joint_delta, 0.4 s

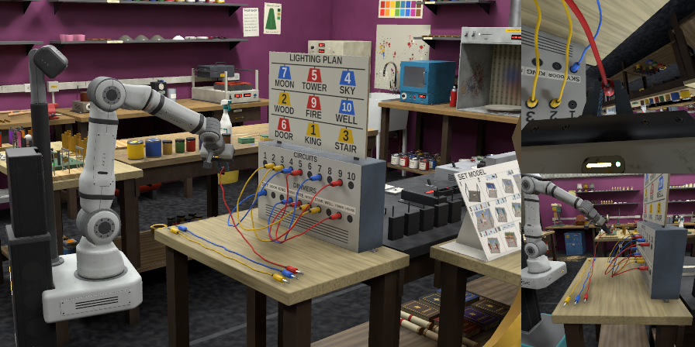R joints -7 1 117 52 40 -80, 541 171 1088, 42 56 -71, -79 61 1, 16. Torso joints 416. Base. Camera -300 -2013 1587, 40 89 -22, 91 -41 0

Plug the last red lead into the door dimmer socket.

R482542443397380730484 B500500500
